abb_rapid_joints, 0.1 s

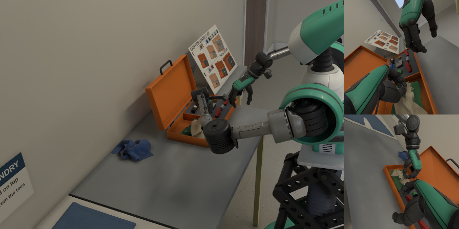R joints 68 90 -71 138 72 -48 18, 383 -212 938, 0 0 -100, 81 58 0, 52, tips 15 13 125, 24 81 126, 6 80 125, -10 40 66, -21 39 59. L joints 77 19 -81 82 86 -47 -20, 510 -117 900, 3 -14 -99, -25 96 -14, 0, tips 17 -43 122, 23 -53 123, 6 -56 124, -10 -43 56, -22 -42 51. Torso joints 259. Base. Camera -53 1327 1838, 40 -76 -51, -90 -43 -6
T_ROB_R: MoveAbsJ [67.8,89.6,-71.1,138.5,71.7,-48.1,18.5], vmax, fine, tool0;
T_ROB_R: g_MoveTo 52.2;
T_ROB_R: Set_thumb [15.3,13.5,124.6];
T_ROB_R: Set_index [23.6,80.9,125.8];
T_ROB_R: Set_middle [6.1,80.4,125.4];
T_ROB_R: Set_ring [-10.0,40.0,66.4];
T_ROB_R: Set_little [-21.0,39.0,59.4];
T_ROB_L: MoveAbsJ [77.2,19.1,-81.2,82.0,85.9,-46.5,-19.5], vmax, fine, tool0;
T_ROB_L: g_MoveTo 0.0;
T_ROB_L: Set_thumb [16.6,-43.4,122.3];
T_ROB_L: Set_index [23.0,-53.1,123.5];
T_ROB_L: Set_middle [6.1,-56.2,124.2];
T_ROB_L: Set_ring [-10.4,-42.5,56.1];
T_ROB_L: Set_little [-21.6,-41.7,51.2];
Set_torso [258.6];
Set_base [0.0,0.0,0.0];

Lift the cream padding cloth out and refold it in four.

T_ROB_R: MoveAbsJ [67.9,89.7,-71.1,138.6,71.8,-48.1,18.5], vmax, fine, tool0;
T_ROB_R: g_MoveTo 52.4;
T_ROB_R: Set_thumb [15.3,13.2,124.6];
T_ROB_R: Set_index [23.6,80.7,125.8];
T_ROB_R: Set_middle [6.1,80.0,125.4];
T_ROB_R: Set_ring [-10.8,40.2,66.2];
T_ROB_R: Set_little [-21.5,38.9,59.0];
T_ROB_L: MoveAbsJ [78.9,19.2,-81.4,82.0,86.7,-47.4,-18.6], vmax, fine, tool0;
T_ROB_L: g_MoveTo 0.1;
T_ROB_L: Set_thumb [16.3,-51.5,119.0];
T_ROB_L: Set_index [22.4,-50.5,122.4];
T_ROB_L: Set_middle [5.9,-50.7,121.9];
T_ROB_L: Set_ring [-10.6,-42.9,55.8];
T_ROB_L: Set_little [-21.2,-41.7,51.2];
Set_base [0.0,-0.2,0.0];
